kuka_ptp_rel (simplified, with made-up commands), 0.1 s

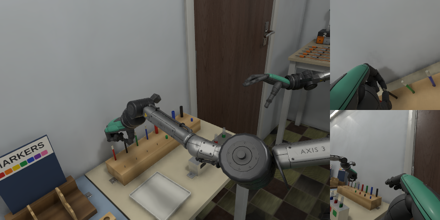R joints 29 69 -51 112 -151 -18 -119, 489 -127 141, 31 79 -53, 69 19 70, 96, tips 15 -12 123, 21 106 124, 4 106 125, -13 107 122, -28 104 102. L joints 67 34 -43 50 39 -54 20, 726 378 95, 11 3 -99, -97 -20 -11, 0, tips 18 -36 106, 19 -54 108, 6 -43 72, -10 -40 64, -21 -40 58. Torso joints 270. Base. Camera 114 709 610, 64 -57 -51, -70 -70 -10

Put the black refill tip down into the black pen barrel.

L: PTP_REL {A1 0.16, A2 0.03, A3 0.05, A4 0.10, A5 0.02, A6 -0.24, A7 -0.04}
